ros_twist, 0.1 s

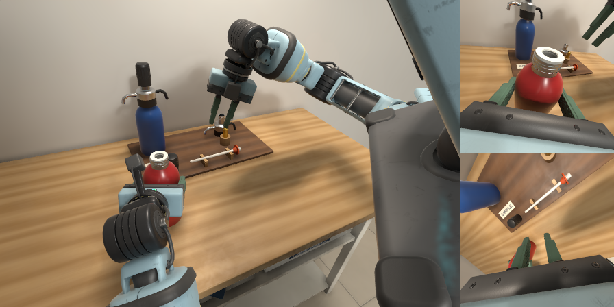R 530 -257 186, 21 18 -96, -87 -42 -26, 28. L 580 -61 111, 41 -84 -36, -90 -44 0, 79. Base. Camera 297 292 504, 28 -77 -58, -92 -38 6

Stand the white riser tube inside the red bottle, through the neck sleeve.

right_twist: {linear: {x: -0.039, y: -0.149, z: -0.090}, angular: {x: 0.21, y: 0.33, z: -1.21}}
right_gripper: {position: 0.028}
left_twist: {linear: {x: 0.000, y: 0.000, z: 0.000}, angular: {x: 0.00, y: 0.00, z: 0.00}}
left_gripper: {position: 0.069}
cmd_vel: {linear: {x: 0.000, y: 0.000}, angular: {z: 0.00}}
